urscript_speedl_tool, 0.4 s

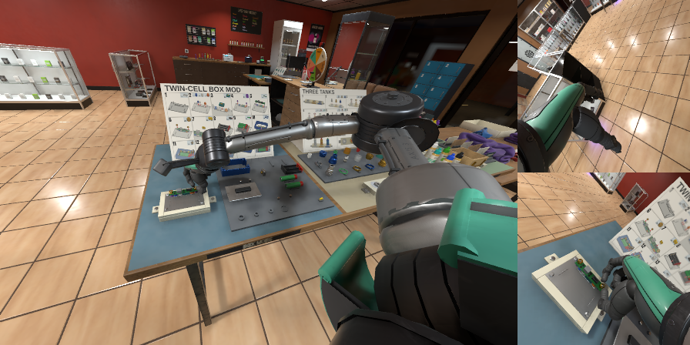R -156 365 397, -4 100 4, -61 -5 79, 3, tips 14 34 106, 23 60 108, 6 44 72, -10 41 65, -22 40 58. L -543 102 -3, 0 100 0, 95 0 -31, 96, tips 15 12 123, 21 -106 124, 4 -106 125, -13 -107 122, -28 -104 102. Base. Head -40 30. Camera 400, 5 59 81, 100 -9 0

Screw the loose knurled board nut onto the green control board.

speedl(in_tool([0.000, 0.000, 0.000, 0.00, 0.00, 0.00]), a=5) # right
rq_move(253) # right
set_thumb([0.006, 0.018, -0.003]) # right
set_index([-0.005, -0.018, -0.004]) # right
set_middle([0.000, 0.000, 0.000]) # right
set_ring([0.000, 0.000, 0.000]) # right
set_little([0.000, 0.000, 0.000]) # right
speedl(in_tool([0.000, 0.000, 0.000, 0.00, 0.00, 0.00]), a=5) # left
rq_move(0) # left
set_thumb([0.000, 0.000, 0.000]) # left
set_index([0.000, 0.000, 0.000]) # left
set_middle([0.000, 0.000, 0.000]) # left
set_ring([0.000, 0.000, 0.000]) # left
set_little([0.000, 0.000, 0.000]) # left
set_base([0.000, 0.000, 0.000])
set_head([0.00, 0.00])
